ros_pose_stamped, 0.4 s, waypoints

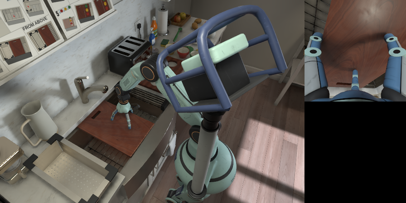R 516 -33 238, 0 16 -99, 2 99 16, 142, tips 0 -87 144, 71 41 146, -71 41 147. Base. Camera -62 602 1299, 34 -60 -73, -88 -48 -1
pose: {position: {x: 0.5161, y: -0.0332, z: 0.2376}, orientation: {x: -0.008, y: -0.997, z: -0.081, w: 0.002}}
gripper: {position: 0.1421}
thumb: {thumb_x: 0.0000, thumb_y: -0.0872, thumb_z: 0.1445}
index: {index_x: 0.0709, index_y: 0.0411, index_z: 0.1465}
middle: {middle_x: -0.0708, middle_y: 0.0408, middle_z: 0.1468}
base: {forward: 0.0000, left: 0.0000, turn_left: 0.000}

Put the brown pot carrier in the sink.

pose: {position: {x: 0.5173, y: 0.0475, z: 0.2376}, orientation: {x: -0.006, y: -0.996, z: -0.085, w: 0.004}}
gripper: {position: 0.1334}
thumb: {thumb_x: 0.0000, thumb_y: -0.0685, thumb_z: 0.1508}
index: {index_x: 0.0709, index_y: 0.0414, index_z: 0.1466}
middle: {middle_x: -0.0708, middle_y: 0.0410, middle_z: 0.1467}
